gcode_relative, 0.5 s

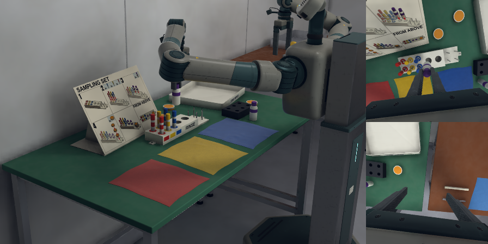R 419 -430 258, 0 0 -100, 0 -100 0, 128. L 543 305 215, 0 0 -100, 0 -100 0, 24. Base. Camera -820 2006 899, 57 -73 -36, -79 -62 1

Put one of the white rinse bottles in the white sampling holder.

T2 G91 G1 X-0.4 Y-2.9 Z-55.9 A0.0 B0.0 C0.0 S17.8
